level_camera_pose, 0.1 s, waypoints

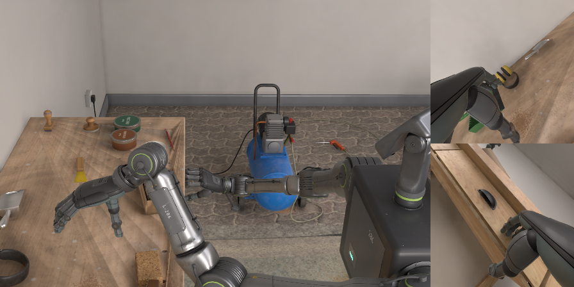R -104 1204 1805, -94 33 -5, -28 -86 -44, 83, tips 18 5 148, 25 106 149, 5 106 148, -17 106 145, -33 109 129. L -282 841 1106, -16 99 -5, 99 16 -6, 114, tips 18 13 147, 25 -124 148, 5 -124 149, -15 -125 145, -33 -123 122. Camera 1895, 1 48 88, 100 -2 0
R474801701406533495472414456083t500500500i500500500m500500500r500500500l500500500 L429710526484599495599516494114t500500500i500500500m500500500r500500500l500500500

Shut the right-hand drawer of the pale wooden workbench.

R470801701406534496471415457084m499503501r501505500 L429710527484599495599516494114
